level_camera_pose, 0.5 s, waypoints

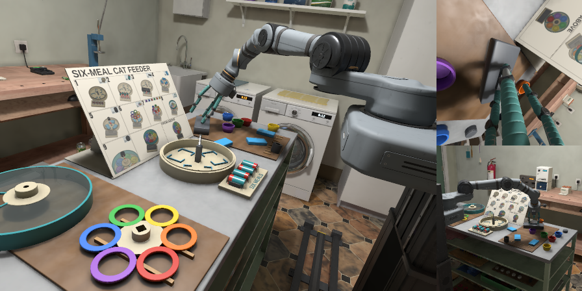R -38 339 1127, -47 88 1, -43 -22 -88, 69. Base. Camera 409, 5 39 92, 99 -13 0
R491585532453588501457478412069 B500500500

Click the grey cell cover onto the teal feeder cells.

R492577528455589499464482408060
